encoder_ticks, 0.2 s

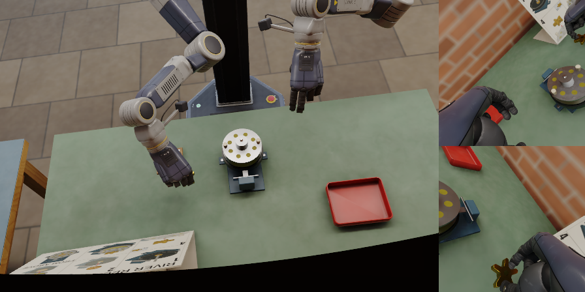R joints -31 59 62 73 -18 -86 -61, 618 -142 80, 0 0 -100, 83 56 0, 8, tips 15 29 124, 16 61 126, 7 45 63, -10 43 56, -22 41 51. L joints 51 72 -69 117 54 -92 45, 470 170 201, -1 0 -100, -99 14 1, 44, tips 15 -17 124, 24 -76 125, 7 -76 125, -10 -41 66, -21 -39 59. Torso joints 552. Base. Camera 1065 21 1023, -50 -6 -87, 4 99 -9
1694,2715,2758,2879,1842,1075,1354,8,15,29,124,16,61,126,7,45,63,-10,43,56,-22,41,51,2629,2866,1268,3377,2660,1002,2560,44,15,-17,124,24,-76,125,7,-76,125,-10,-41,66,-21,-39,59,552,0,0,2048

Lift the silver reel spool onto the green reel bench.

1757,2707,2766,2806,1864,1118,1314,0,17,48,118,19,42,119,6,45,63,-11,42,56,-21,41,52,2527,2870,1240,3326,2620,1020,2601,44,15,-17,124,24,-77,125,7,-76,125,-10,-41,66,-21,-39,59,553,0,0,2048
